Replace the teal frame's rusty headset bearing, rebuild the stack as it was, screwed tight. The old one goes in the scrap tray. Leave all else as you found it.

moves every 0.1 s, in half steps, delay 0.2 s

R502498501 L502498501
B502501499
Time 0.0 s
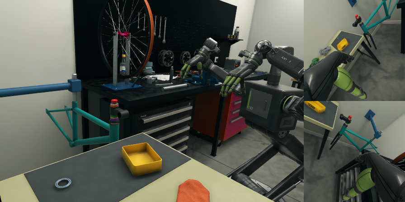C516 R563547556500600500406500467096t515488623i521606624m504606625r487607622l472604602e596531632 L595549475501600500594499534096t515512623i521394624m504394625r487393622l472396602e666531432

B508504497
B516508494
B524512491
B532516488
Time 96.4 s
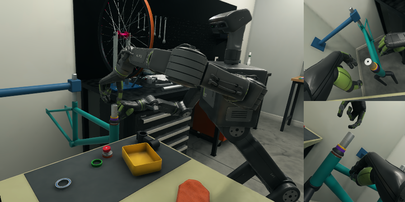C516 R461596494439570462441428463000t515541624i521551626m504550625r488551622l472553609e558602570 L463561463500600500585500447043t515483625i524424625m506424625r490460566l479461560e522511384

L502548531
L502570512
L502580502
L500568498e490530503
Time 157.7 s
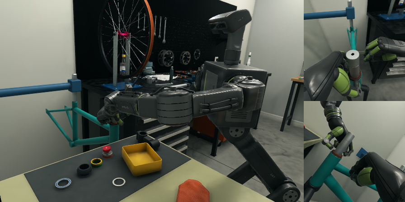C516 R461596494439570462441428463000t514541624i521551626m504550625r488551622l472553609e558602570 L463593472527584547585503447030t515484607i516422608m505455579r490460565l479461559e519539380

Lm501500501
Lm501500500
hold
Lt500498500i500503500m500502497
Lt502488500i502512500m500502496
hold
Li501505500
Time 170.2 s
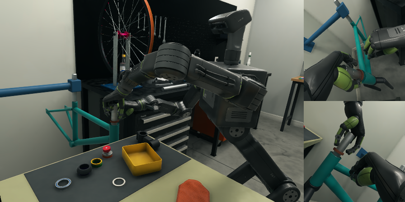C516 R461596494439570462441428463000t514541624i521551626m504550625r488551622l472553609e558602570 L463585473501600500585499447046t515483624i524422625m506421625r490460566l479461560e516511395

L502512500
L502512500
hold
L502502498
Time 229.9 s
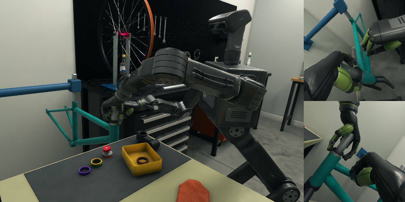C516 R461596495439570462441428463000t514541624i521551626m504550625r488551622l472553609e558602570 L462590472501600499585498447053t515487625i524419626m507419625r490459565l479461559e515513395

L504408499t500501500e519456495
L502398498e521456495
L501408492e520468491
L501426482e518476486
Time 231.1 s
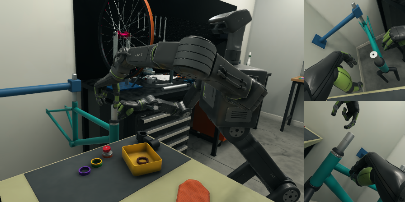C516 R461596494439570462441428463000t514541624i521551626m504550625r488551622l472553609e558602570 L460564444501600500585499448053t515487625i524419626m507419625r491460566l479461559e531508373

L493518396e537534451
L493516396500500502500e536532457
L495518396e536530463
L493518396e533528468
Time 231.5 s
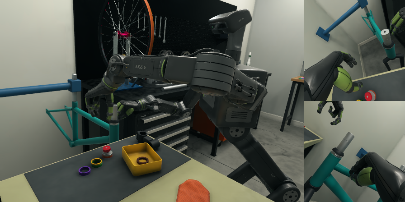C516 R461595494439570462441428463000t514541624i521551626m504550625r488551622l472553609e558602570 L458568422500600500585499447053t515487625i524419626m507419625r491460566l479461559e540515362

L492522398e528528474
L494528402500500500500e521530479
L495546419e514534484
L497564439e510530489
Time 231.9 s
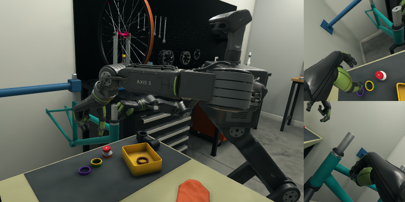C516 R461595494439570462441428463000t514541624i521551626m504550625r488551622l472553609e558602570 L456573399500600500585500448053t515487624i524419626m507419625r491460566l479461559e546522356

L497574465
L498572488
L500554500
L502530502
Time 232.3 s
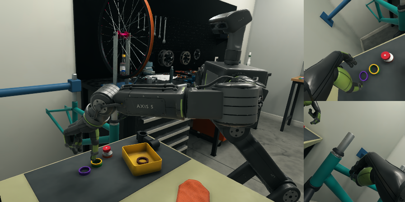C516 R461595494439570462441428463000t514541624i521551626m504550625r488551622l472553609e558602570 L456586388500600500585500447053t515487625i524419626m507419625r491460566l479461559e547527354

L502512502
hold
hold
hold
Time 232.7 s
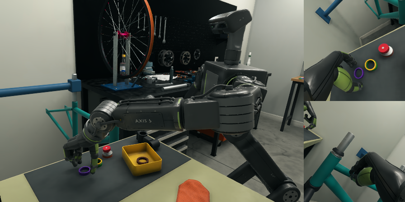C516 R461595494439570462441428463000t514541624i521551626m504550625r488551622l472553609e558602570 L456595387500600500585500447053t515487624i524419626m507419625r491460566l479461559e546530354

hold
hold
L501496504
L501496506
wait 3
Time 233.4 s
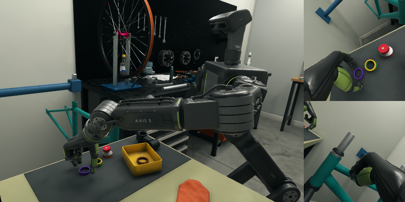C516 R461596494439570462441428463000t514541624i521551626m504550625r488551622l472553609e558602570 L455594388500600500585500447053t515487624i524419626m507419625r491460566l479461559e546530355

L502504502t500495500i500502500m500502500
L502510502t501480497i499510499m500509498r499499498l500499498
L502514502t500493499i500504499m500504499r499500500l500499500
L502512502t502478495i499512498m499512498r500500498l500499498
L502506502t500510501i501497500m500497501r500500502l500500501
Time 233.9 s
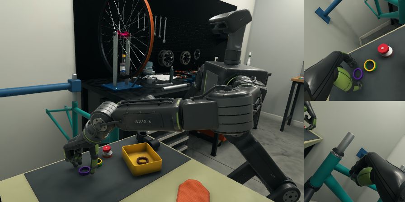C516 R461596494439570462441428463000t514541624i521551626m504550625r488551622l472553609e558602570 L455596388500600500585500447037t515476624i523425625m507424624r490460565l479461559e545531355

hold
Lt499514502i501494501
Lt499506501i500498501m500498501
L502498500t500494500i500506500m500505500
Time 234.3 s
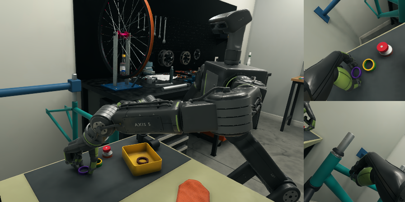C516 R461596494439570462441428463000t514541624i521551626m504550625r488551622l472553609e558602570 L455598388500600500585500447043t515481624i524424625m506423625r490460566l478461559e545531355

Lt500486500i500513500m500512500
Li500513500m500512500
Lt500487500m500511500
Lt500497499i499502499m500500499
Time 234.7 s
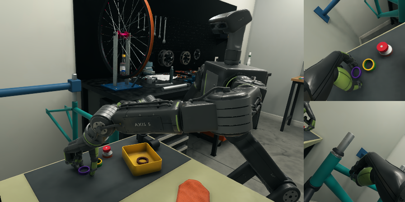C516 R461595494439570462441428463000t514541624i521551626m504550625r488551622l472553609e558602570 L456597388500600500585500447032t515478625i524431626m506430625r490460566l478461559e545531355

Lt500493498i499503499m500501499r500500498l501500499
Lt501489497i499504498m500502498r500500497l501500497
hold
Lt501489498i499505499m500505499r500500497
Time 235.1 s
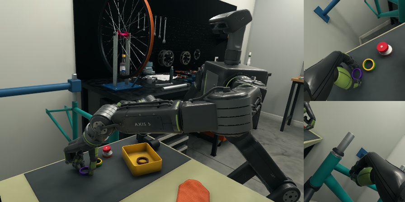C516 R461596494439570462441428463000t514541624i521551626m504550625r488551622l472553609e558602570 L455597388500600500585500447030t515478625i524433626m506432625r490460566l479461559e545531355

Lr500500497l501500498
Ll501500498
Lt500489498r500500497l500500498
L502498502l500500498
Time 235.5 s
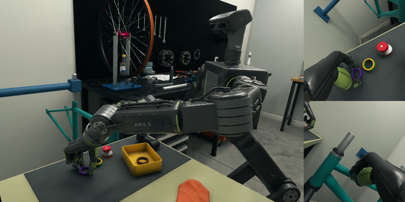C516 R461596494439570462441428463000t514541624i521551626m504550625r488551622l472553609e558602570 L455598388500600500585500447029t515477625i524433626m507433625r490460561l479461555e545531355

L502492502
L502482502r500499497l500499498
L502466502
L502450502
L503428508t501489498r500499499l500499499e506468501
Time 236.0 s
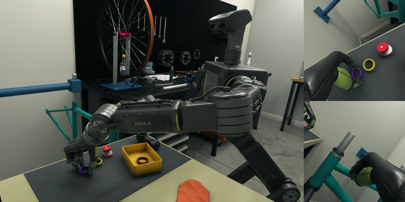C516 R461596494439570462441428463000t514541624i521551626m504550625r488551622l472553609e558602570 L455595388500600500585500447029t515477625i524433626m507432626r490459558l479460553e546530354

L503410519
L506412541
L509426566r499499499l500499499
L510446588
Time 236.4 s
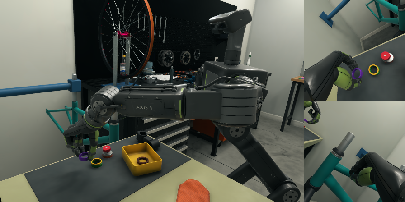C516 R461596494439570462441428463000t514541624i521551626m504550625r488551622l472553609e558602570 L455580390500600500585500448029t515477625i524433626m507432626r490458557l478459552e547524355

L510466602e474466525
L511478609e469466530
L512480611e465470535
L513482609e464470539
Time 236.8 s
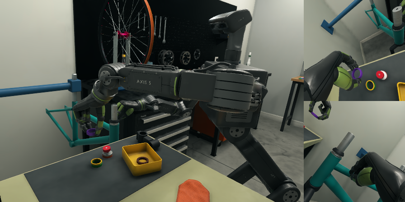C516 R461595494439570462441428463000t514541624i521551626m504550625r488551622l472553609e558602570 L457570410500600500585500448029t515477625i524433626m507432626r490458556l478458551e542517360

L513480609e461466547
L513480609e460466553
L511480609e460468557
L511482609e459470563
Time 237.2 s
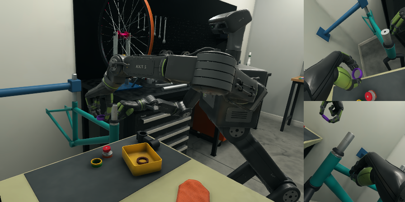C516 R461596494439570462441428463000t514541624i521551626m504550625r488551622l472553609e558602570 L459566433500600500585500447029t515477625i524433626m507432626r490458556l478458551e534509370

L511482607e462472567
L511482605e466474570
L512484597e470478568
L509496576
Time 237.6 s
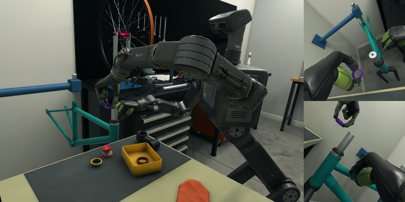C516 R461596494439570462441428463000t514541624i521551626m504550625r488551622l472553609e558602570 L461563456500600500585500447029t515477625i524433626m507432626r490458556l478458551e526503384

L507512551
L504522527
L503522508
L502514500
